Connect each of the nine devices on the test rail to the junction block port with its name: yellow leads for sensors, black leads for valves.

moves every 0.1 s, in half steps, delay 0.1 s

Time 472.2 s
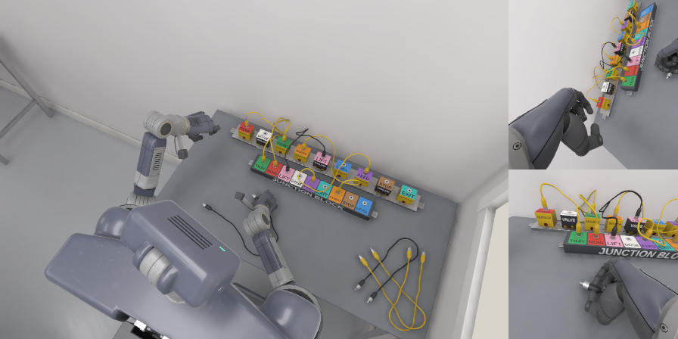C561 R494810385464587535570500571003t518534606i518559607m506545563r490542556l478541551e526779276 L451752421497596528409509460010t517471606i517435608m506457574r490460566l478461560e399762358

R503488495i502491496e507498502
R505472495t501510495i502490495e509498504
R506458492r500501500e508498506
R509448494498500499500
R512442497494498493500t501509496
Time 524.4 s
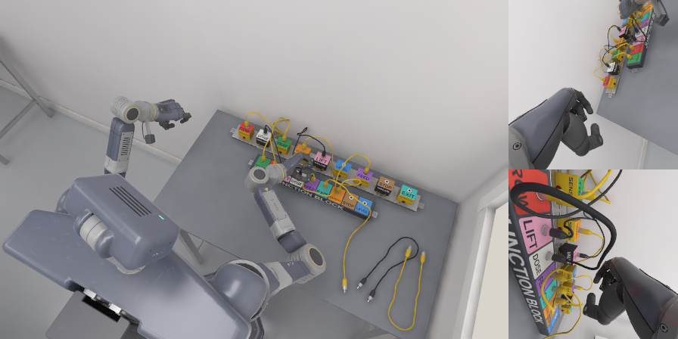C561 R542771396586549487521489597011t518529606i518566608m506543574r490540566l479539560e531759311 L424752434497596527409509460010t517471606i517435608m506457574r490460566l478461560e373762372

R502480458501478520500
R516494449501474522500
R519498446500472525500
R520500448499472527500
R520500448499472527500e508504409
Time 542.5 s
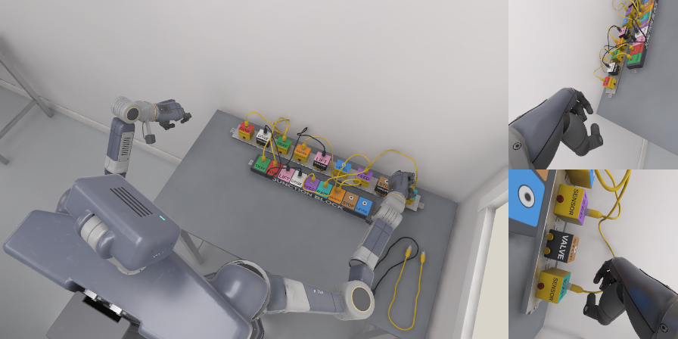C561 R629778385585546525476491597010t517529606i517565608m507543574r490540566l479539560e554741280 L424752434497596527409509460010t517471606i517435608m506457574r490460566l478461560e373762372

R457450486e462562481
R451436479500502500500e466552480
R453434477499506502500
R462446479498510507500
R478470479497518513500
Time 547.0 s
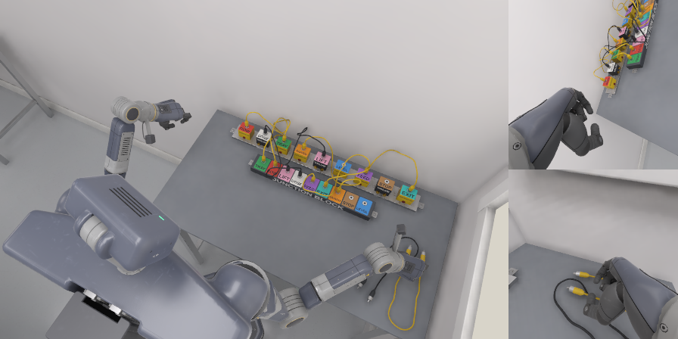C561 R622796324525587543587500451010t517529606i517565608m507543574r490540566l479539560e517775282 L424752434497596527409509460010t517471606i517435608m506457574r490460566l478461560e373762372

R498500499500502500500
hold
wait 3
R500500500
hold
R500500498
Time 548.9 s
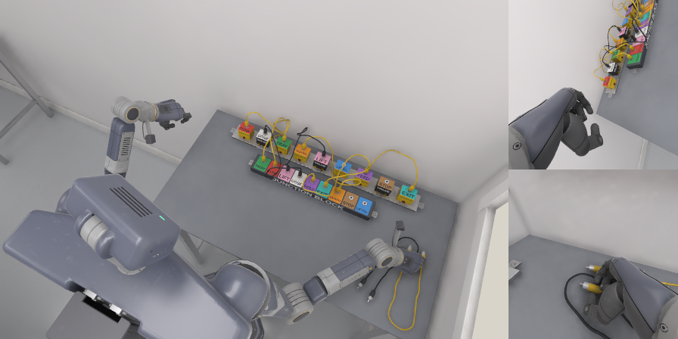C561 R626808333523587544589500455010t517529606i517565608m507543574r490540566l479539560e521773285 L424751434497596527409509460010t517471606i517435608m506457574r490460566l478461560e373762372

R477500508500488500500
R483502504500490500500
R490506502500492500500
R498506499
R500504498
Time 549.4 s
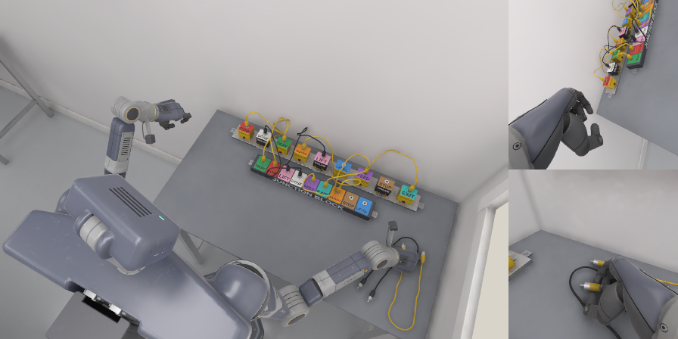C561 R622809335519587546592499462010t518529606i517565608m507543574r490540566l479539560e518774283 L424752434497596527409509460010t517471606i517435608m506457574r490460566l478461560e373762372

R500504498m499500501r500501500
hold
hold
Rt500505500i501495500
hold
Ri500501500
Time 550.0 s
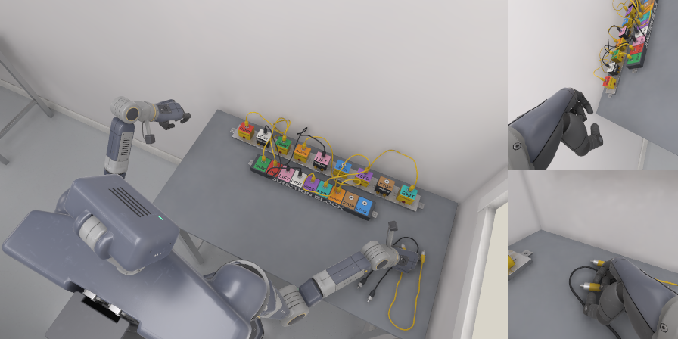C561 R622809335519587546592499462005t518533607i518562608m506543574r490540566l479539560e518774283 L424752434497596527409509460010t517471606i517435608m506457574r490460566l478461560e373762372

Ri499502500
hold
Rt500502500
Rt500503500
hold
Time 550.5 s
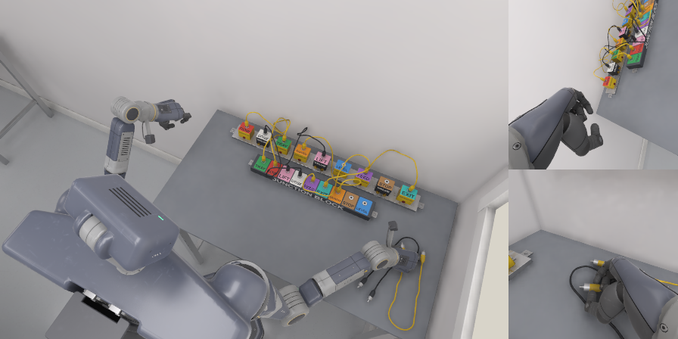C561 R622809335519587546592499462004t518535607i518564608m506543574r490540566l479539560e518774283 L424752434497596527409509460010t517471606i517435608m506457574r490460566l478461560e373762372

Rt500498500i500499500
Rt500502497i501494497m500500499r500500499l500501499
Rt501508495i502489495m501500497r500500497l500500497
Rt501512493i502487493
Rt501512494m500500497r500500497l501500497
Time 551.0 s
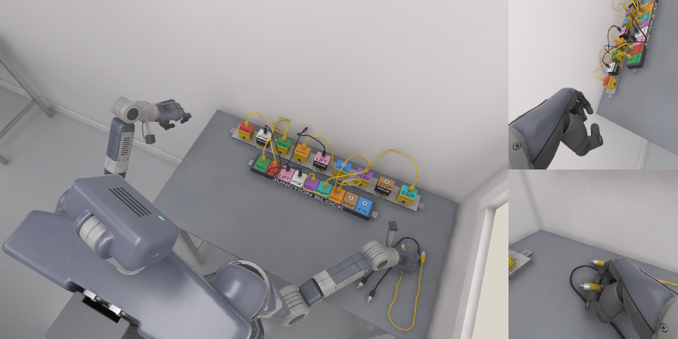C561 R622809335519587546593499462001t518536605i518561606m507543571r490540563l479539558e518774283 L424752434497596527409509460010t517471606i517435608m506457574r490460566l478461560e373762372

Ri502489495m500500497r500500497
Rm500500497l501501498
Rm500500497r500500497l500500498
Rt501512493i502488494m500500497l500500498
hold
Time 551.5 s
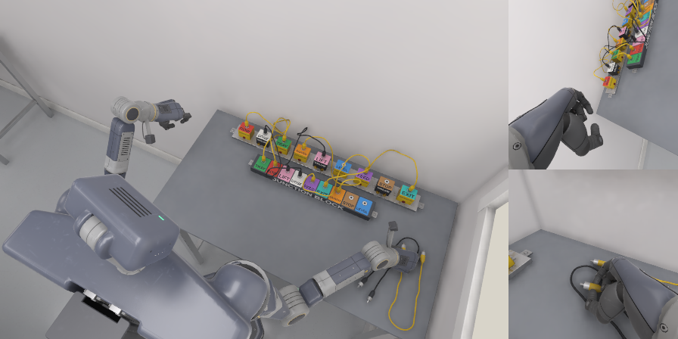C561 R622809334519587546593500462001t518536606i518561607m506543567r490540559l479539554e518774283 L424752434497596527409509460010t517471606i517435608m506457574r490460566l478461560e373762372

R500500498m500500497r500501498l500501498
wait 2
Rt501511494i502489495m500501499r499501499l500501499
Rt501512493i502488494
Rt501511494i502489495m500502499r500501499l500501499
Rt501512493i503488494r500501499
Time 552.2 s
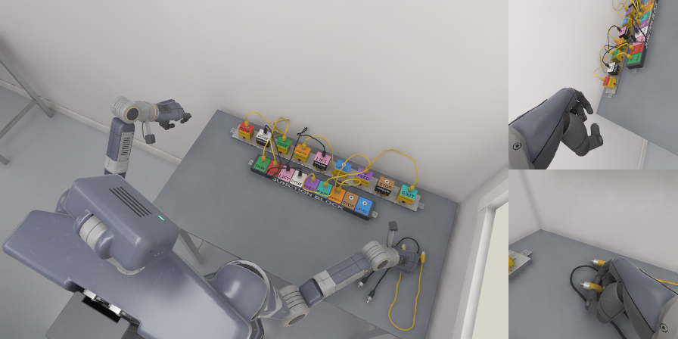C561 R622809334519587546592500462001t519536606i518561607m506545563r490542556l478542551e518774283 L424752434497596527409509460010t517471606i517435608m506457574r490460566l478461560e373762372

Rt501513492i503487493
R500496498t501517490i502484491
R497488497t501515491i501485492r500501500e504500493
R496470493t501511493i499489494r500501499l500500499
R496454491500498500500t501509495i500491496
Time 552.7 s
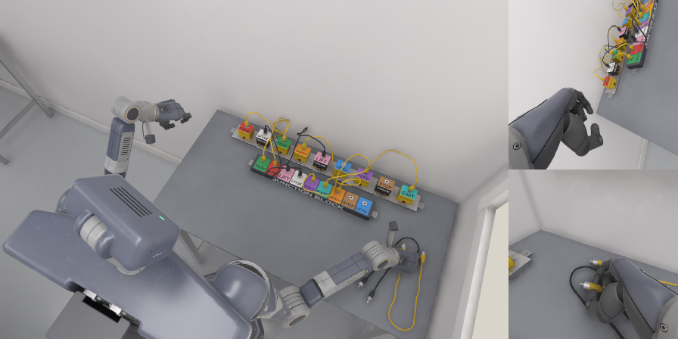C561 R622807334519587546592500462001t518537606i518560607m506546562r490543556l478542551e519775282 L424752434497596527409509460010t517471606i517435608m506457574r490460566l478461560e373762372

R496446493498494500500
R496446499494488501500
R494452508486480503500
R493458514481474505500
R492460516479470505500
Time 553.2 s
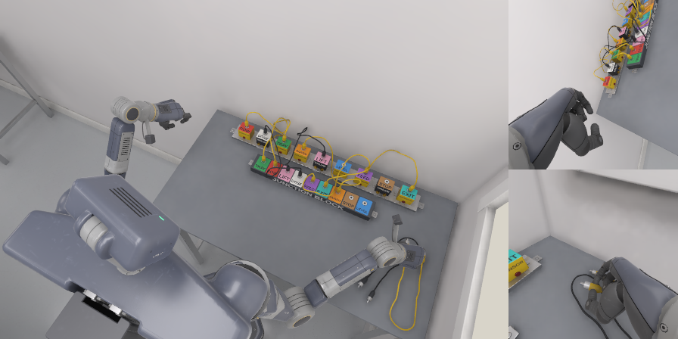C561 R620793335509592538598499479002t518536606i518560607m506546562r490543555l478542550e524772282 L424752434497596527409509460010t517471606i517435608m506457574r490460566l478461560e373762372

R492462516478470503500
R492462516480470501500
R490462519480468501500
R490462519479468499500
R490462517479470497500
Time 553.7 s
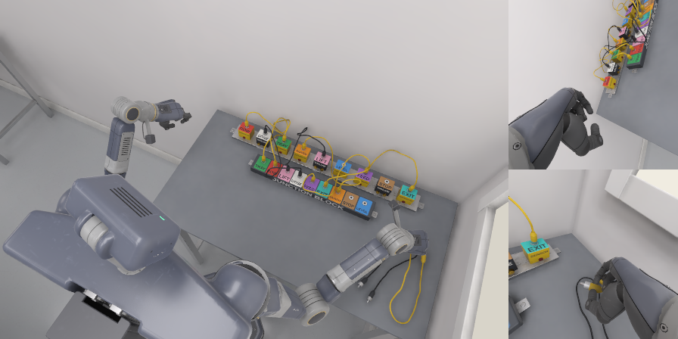C561 R618784339500598521600499506002t518536606i518560607m506546562r490543555l478542550e533766283 L424752434497596527409509460010t517471606i517435608m506457574r490460566l478461560e373762372

R490462517478470495500e532474502
R488466519478470495500e530474503
R487474522480470495500
R484482527480470493500t501510494i502490495l501500501
R483486529481470490500
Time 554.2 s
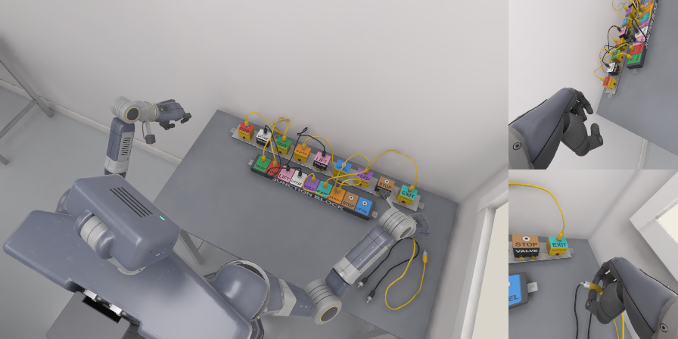C561 R615776345502600500594498535002t518536606i519560607m506546562r490543555l478542550e540760285 L424752434497596527409509460010t517471606i517435608m506457574r490460566l478461560e373762372

R481490530481470490500
R479490530481470488500
R479492530483470488500
R480492528484470487500
R480492528484470485500
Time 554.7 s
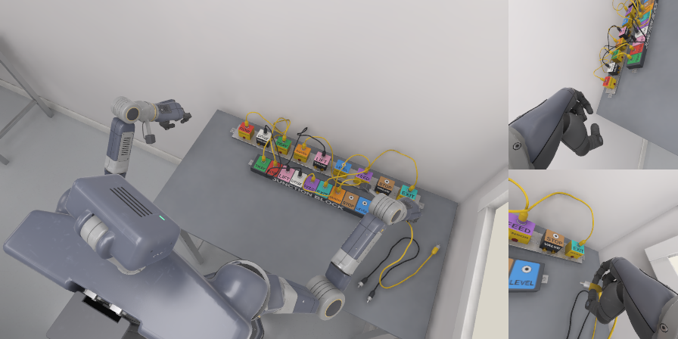C561 R610774353515598485579497561002t518536606i519560607m506546562r490543555l478542551e541758287 L424752434497596527409509460010t517471606i517435608m506457574r490460566l478461560e373762372

R479492530485470483500
R479492530485470483500
R478492528485470483500
R480492526487470483500e503496495
R480492526489470482500
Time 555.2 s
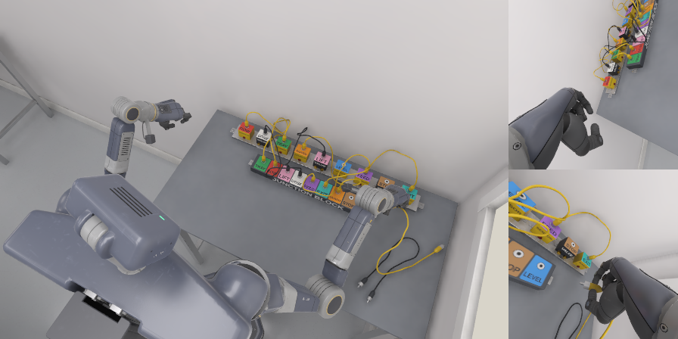C561 R606772361536591479558496582002t518536606i519561607m506546562r490543555l478542551e541758287 L424752434497596527409509460010t517471606i517435608m506457574r490460566l478461560e373762372

R480492526491470482500
R478494526491470482500
R479494524493470479500
R479494524495470479500
R479494524495472479500
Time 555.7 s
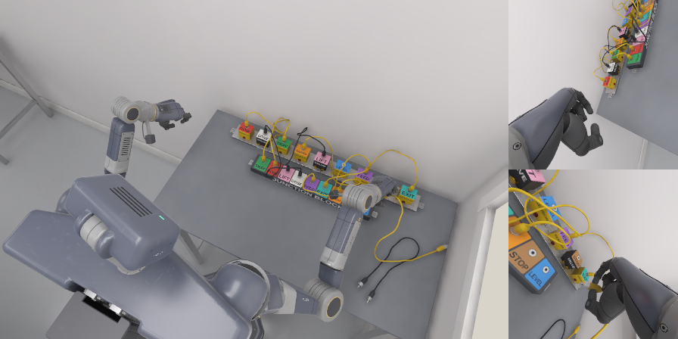C561 R601770369558580486531495595002t518536606i519561607m506546562r490543555l478542551e540760285 L424752434497596527409509460010t517471606i517435608m506457574r490460566l478461560e373762372

R479494524497472478500
R481498521497470480500
R484512516499470480500
R488528511500470477500
R491538504502470477500e478518462
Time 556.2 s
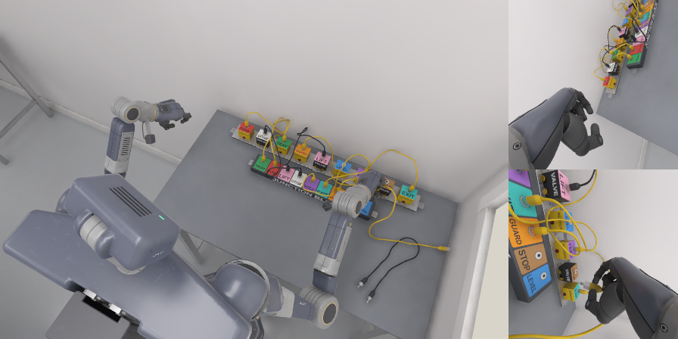C561 R597772375576565503502494600002t518536606i519561607m506546562r490543555l478542551e536764279 L424752434497596527409509460010t517471606i517435608m506457574r490460566l478461560e373762372

R494544501503472479500
R494546501503472481500
R494540501504476483500
R498526499503484489500
R500512498501492496500
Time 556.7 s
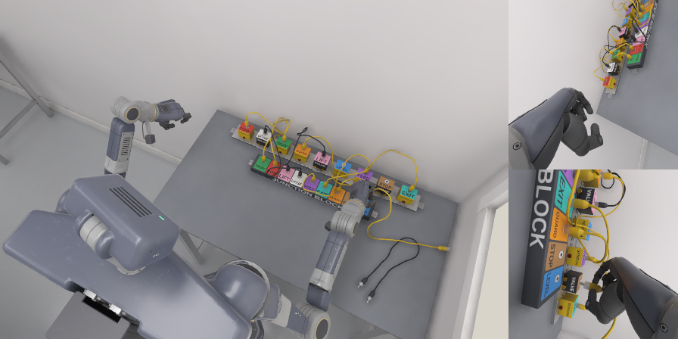C561 R597783377583551523477493597002t518536606i519561607m506546562r490543555l478542551e531766270 L424752434497596527409509460010t517471606i517435608m506457574r490460566l478461560e373762372

R500502498
hold
hold
hold
hold
R500510498502500493500
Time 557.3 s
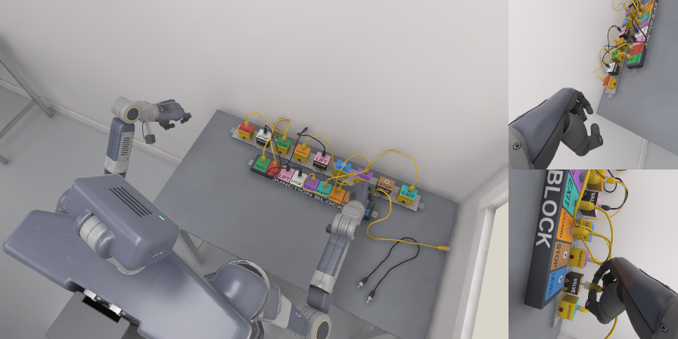C561 R597783377583550524477493597002t518536606i519561607m506546562r490543555l478542551e532766269 L424752434497596527409509460010t517471606i517435608m506457574r490460566l478461560e373762372

R500524498503500489500
R500536498505500486500
R500542498505500486500
R497538497502500491500
R497526497
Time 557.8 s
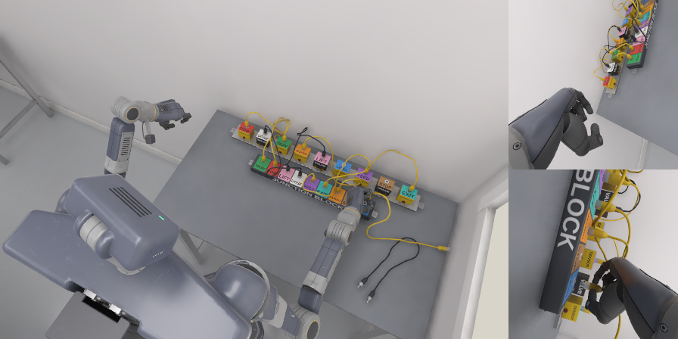C561 R597793377588541525476493597002t518536606i519561607m506546562r490543555l478542551e524771270 L424752434497596527409509460010t517471606i517435608m506457574r490460566l478461560e373762372

R500516498
R500510498
Rt502511494i501488494
R500508498t503514492i502486492
Rt503516491i502485491
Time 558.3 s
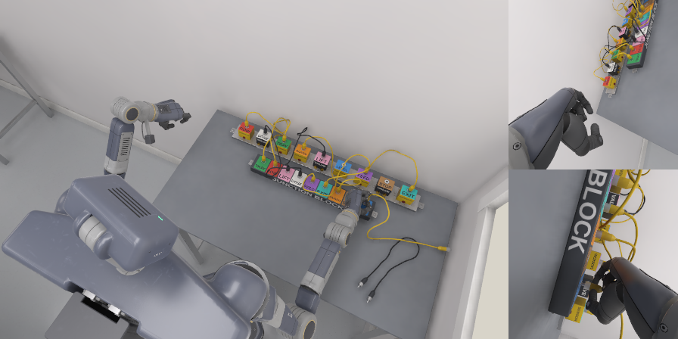C561 R597794377588541525476492597001t517537606i521561608m506546562r490543555l478542551e523772271 L424752434497596527409509460010t517471606i517435608m506457574r490460566l478461560e373762372

Rt503518489i501483489
Rt504520487i498481487
hold
Rt506520487
hold
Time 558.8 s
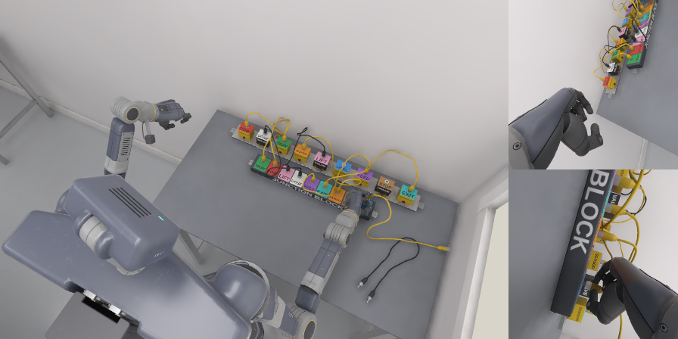C561 R597794377588541525476493597001t517537605i518560607m506546562r490543555l478542551e523772271 L424751434497596527409509460010t517471606i517435608m506457574r490460566l478461560e373762372

hold
R498496500t505519488i504482488
R498492500t505518490i504483490
R499488502
R496488501t503516491i503485491
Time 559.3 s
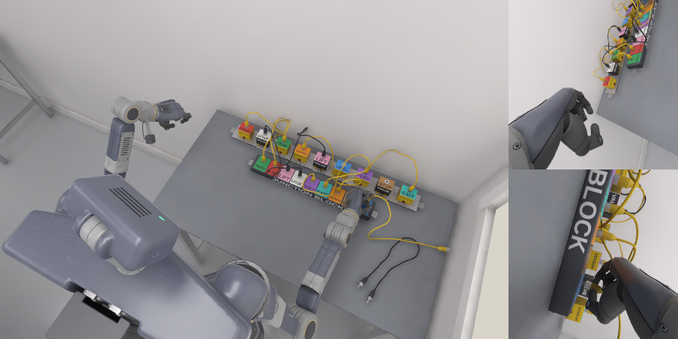C561 R597793377588541525476493597001t518537606i518560607m506546562r490543555l478542551e523771271 L424752434497596527409509460010t517471606i517435608m506457574r490460566l478461560e373762372

R498490499
Rt502515491
hold
R500498498
hold
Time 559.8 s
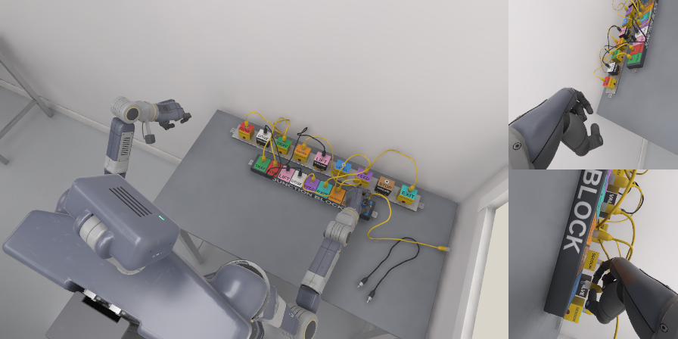C561 R597792377588541525476493597001t518537606i520560608m506546562r490543555l478542551e523771271 L424752434497596527409509460010t517471606i517435608m506457574r490460566l478461560e373762372

Rt502514492i501485491
hold
R503500497
R507504496
R505508497t503514492
R500510498500500498500
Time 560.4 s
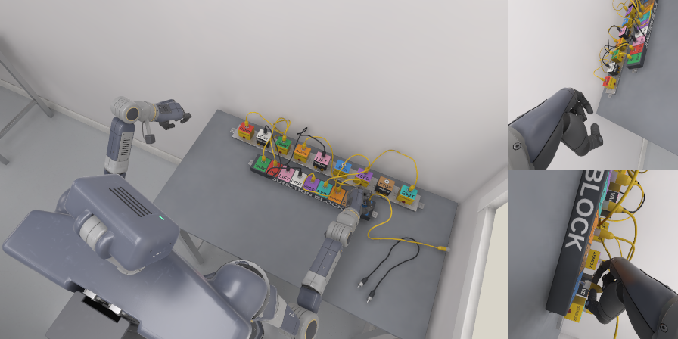C561 R598793377588541525476493597001t518537606i520560608m506546562r490543555l478542551e524771271 L424752434497596527409509460010t517471606i517435608m506457574r490460566l478461560e373762372

R495510497
R493510496
R495510497
hold
R498506499
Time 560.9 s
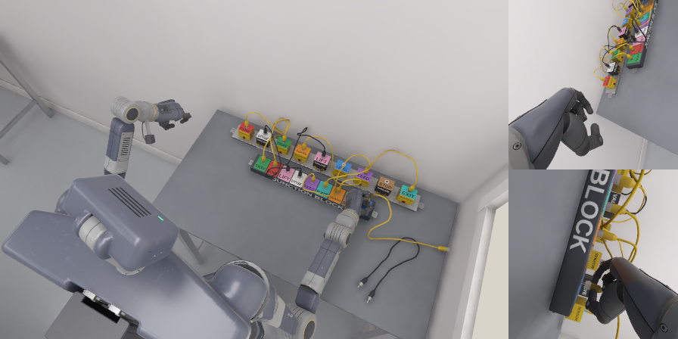C561 R597794377588540525476493597001t518537606i520560608m506546562r490543555l478542551e523772271 L424752434497596527409509460010t517471606i517435608m506457574r490460566l478461560e373762372

hold
R498506499t504517490i502483489
R497510497t505522485i503479484
R495514495t505523485
R495520497i505479485
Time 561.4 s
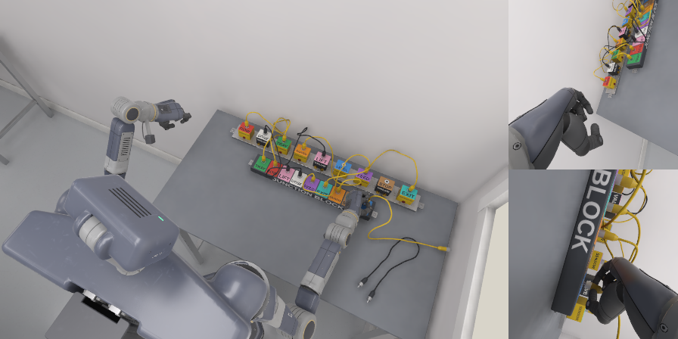C561 R597795376588540525476493597001t518537605i518560607m506546562r490543555l478542551e522772270 L424751434497596527409509460010t517471606i517435608m506457574r490460566l478461560e373762372

R495526497
R495530497
R497530497
R497524495
hold
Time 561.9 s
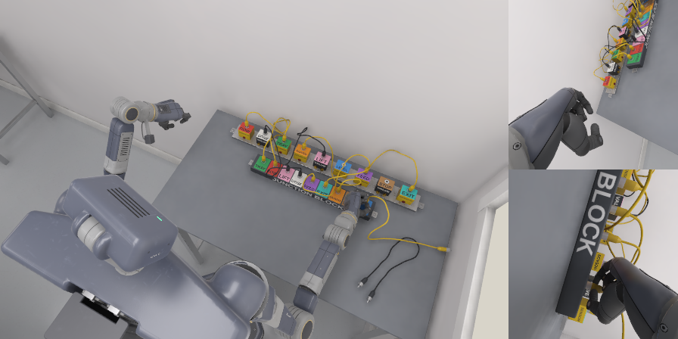C561 R596796376588539525476492597001t516537605i518561608m506546562r490543555l478542551e522772271 L424752434497596527409509460010t517471606i517435608m506457574r490460566l478461560e373762372

Rt505522484
hold
R499524496
hold
hold
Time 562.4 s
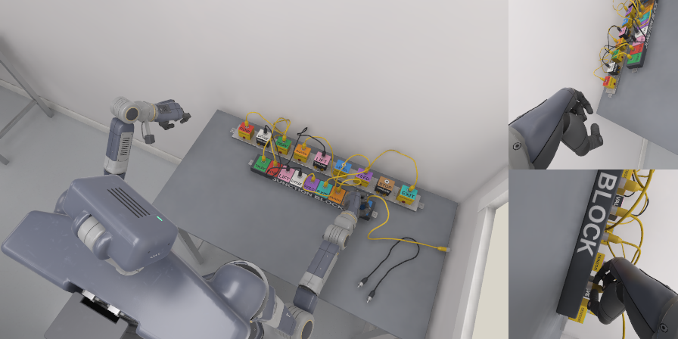C561 R596797376588539525476492597000t515538605i518561608m506546562r490543555l478542551e522772271 L424752434497596527409509460010t517471606i517435608m506457574r490460566l478461560e373762372

hold
R499514496
R500506498
R500500498
R500494500
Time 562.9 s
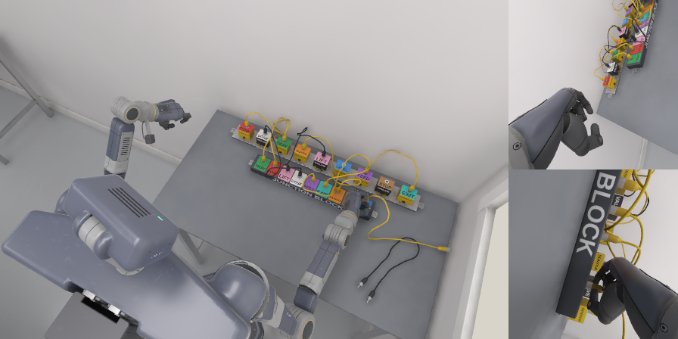C561 R596796377588541525476493597001t516538605i518561608m506546562r490543555l478542551e522772271 L424752434497596527409509460010t517471606i517435608m506457574r490460566l478461560e373762372

R500492500
hold
hold
Rt503518488i504483489
Rt501506497i501493497
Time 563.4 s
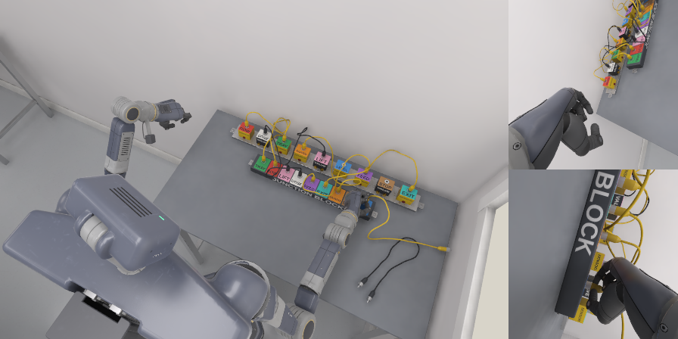C561 R597796377588541524476494597001t517537606i518561607m506546562r490543555l478542551e522772271 L424751434497596527409509460010t517471606i517435608m506457574r490460566l478461560e373762372

Rt500499500i500501500
Rt500498500i500502500
Rt500497501i500503500
Rt500497500i500504500
Rt499497500
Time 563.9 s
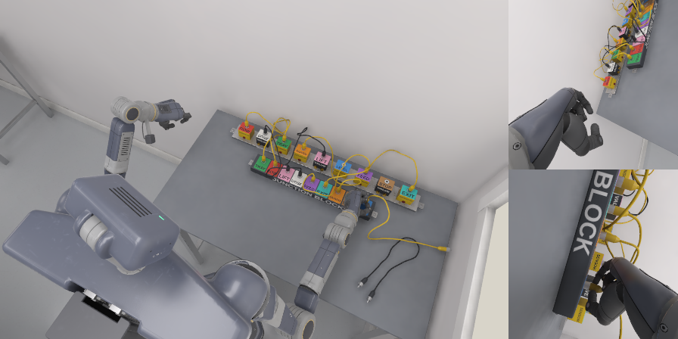C561 R597795377588540525476493597006t517533606i518564608m506546562r490543555l478542551e522772271 L424751434497596527409509460010t517471606i517435608m506457574r490460566l478461560e373762372

Rt500497500i500501500m500499502r500499502l500499501
Rt500497500m500499506r500499504l500498504
R497496497r500498507l500499503
R495492497t501498500m500500506r500499504l501499505
R488480495m500500505
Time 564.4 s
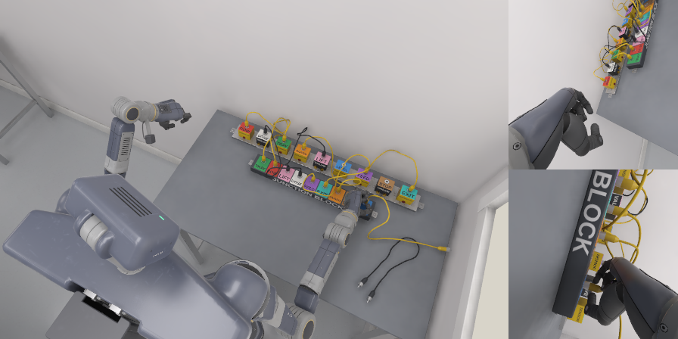C561 R596795377588541525476493597010t517530606i518565608m506544569r490541562l478540555e522772271 L424752434497596527409509460010t517471606i517435608m506457574r490460566l478461560e373762372

R480468493m500499505r500500502l500500503
R468458489l500500502
R457450486r500500502l500500502
R449442484r500500502
R444436483
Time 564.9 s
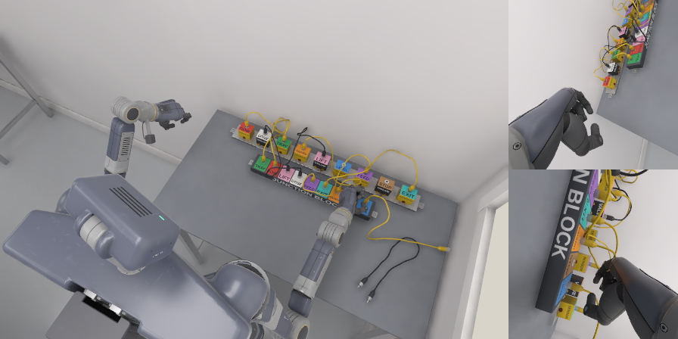C561 R587783374588541525476493597010t518529606i518565608m506543574r490541564l478540559e516775268 L424752434497596527409509460010t517471606i517435608m506457574r490460566l478461560e373762372

R446428481499500504500
R452424481498500509500r500499501
R467430482496500517500
R481436482494500526500
R492444485493498529500
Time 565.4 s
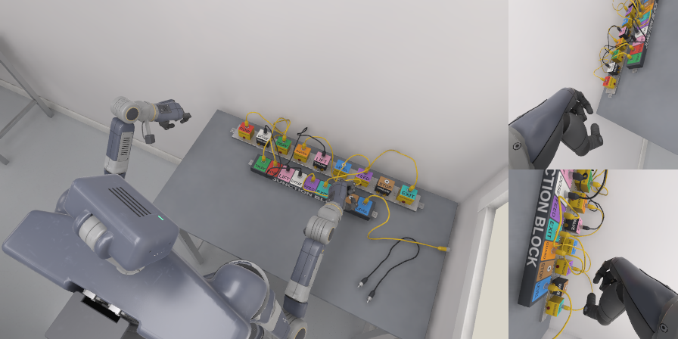C561 R575764369582552524477493597010t518529606i518565608m506543574r490540566l478540559e520772267 L424752434497596527409509460010t517471606i517435608m506457574r490460566l478461560e373762372

R495452487492498527500
R496468491495498520500
R497482495
R499492496499500502500
hold
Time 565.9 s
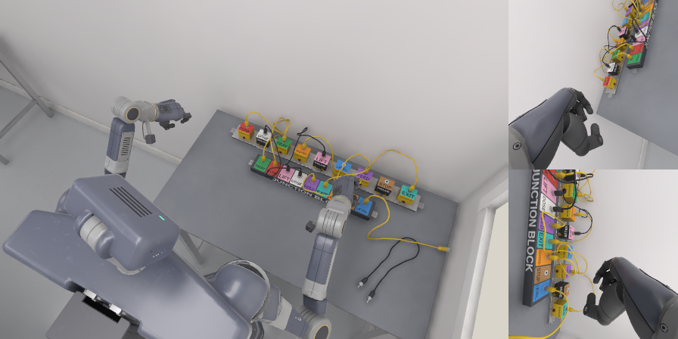C561 R574757368573565523476493597010t518529606i518565608m506543574r490540566l478540559e532766268 L424752434497596527409509460010t517471606i517435608m506457574r490460566l478461560e373762372

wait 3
R500500498
hold
R500500498
hold
hold
B500499500
B500492500
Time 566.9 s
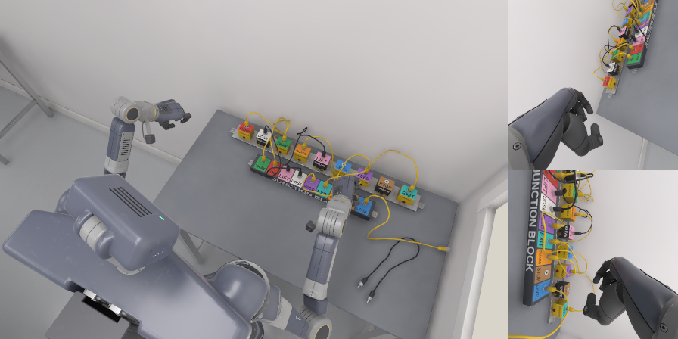C561 R574757368573565522476494597010t518529606i518565608m506543574r490540566l478540559e532766268 L424752434497596527409509460010t517471606i517435608m506457574r490460566l478461560e373762372

B500480500
B500466500
R512504491 B500455500
B500447500
B500444499
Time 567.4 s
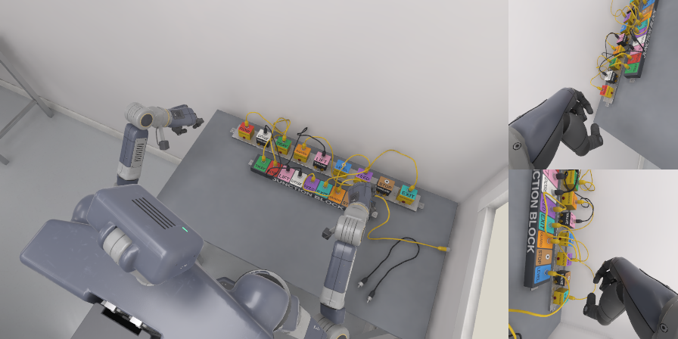C561 R596757357573565522476493597010t518529606i518565608m506543574r490540566l478540559e549766259 L446751423497596527409509460010t517471606i517435608m506457574r490460566l478461560e391762363

B500446499
B500453500
R492496502500500500500 B500462500
B500474500
B500487500
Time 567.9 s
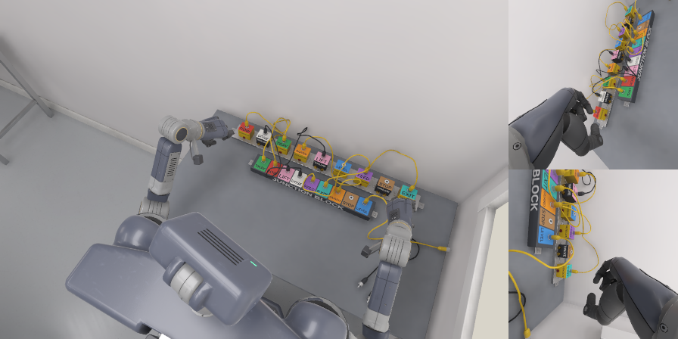C561 R615757347572565522476493597010t518529606i518565608m506543574r490540566l478540559e571766249 L465751414497596527409508460010t517471606i517435608m506457574r490460566l478461560e412762352

hold
hold
hold
hold
hold
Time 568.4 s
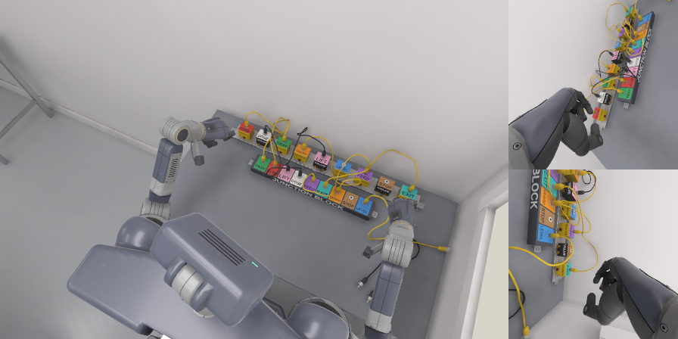C561 R614757348573565522476493597010t518529606i518565608m506543574r490540566l478540559e572766249 L464752414498596527409509460010t517471606i517435608m506457574r490460566l478461560e413762352

hold
hold
hold
R500500498500502500500
R503506497499504504500
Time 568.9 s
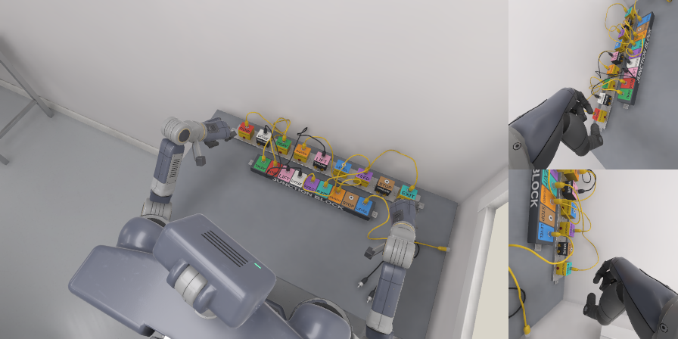C561 R615757347573565521477493597010t518529606i518565608m506543574r490540566l478540559e572766249 L464752414497596527409509460010t517471606i517435608m506457574r490460566l478461560e413762352

R512518497496510509500
R520530497495516514500
R526538498497520519500
R530542495495524522500
R530544495495524522500
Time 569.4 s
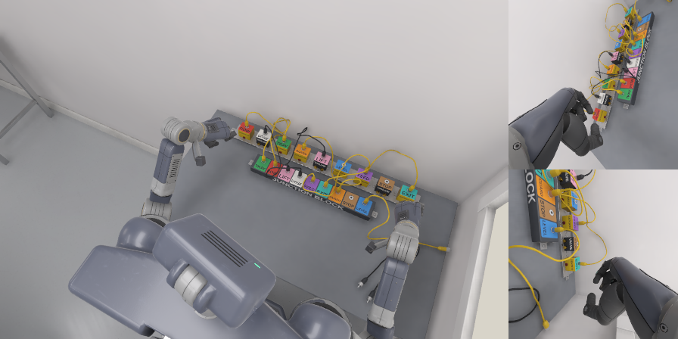C561 R621766346564576508494495600010t518529606i518565608m506543574r490540566l478540559e573766252 L465752414497596527409509460010t517471606i517435608m506457574r490460566l478461560e413762352

R530544495498524523500
R532544494500526523500
R532544494501526522500
R532544494501524522500
R532544494501524522500
